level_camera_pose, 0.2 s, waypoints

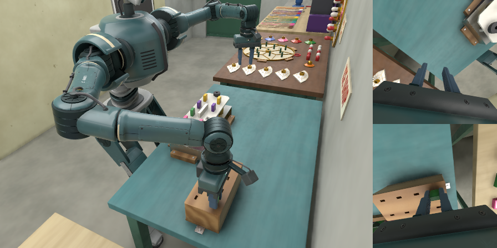R 48 530 424, 0 100 1, -44 1 -90, 21. L 249 433 1118, 0 100 1, -100 0 -4, 38. Base. Camera 627, -3 57 82, 100 5 0
R512632356500600501456501410021 L562608529500600501400500496038 B500500500

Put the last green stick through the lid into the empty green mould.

R512619356500600501456500410018 L562608529501600500400501496038
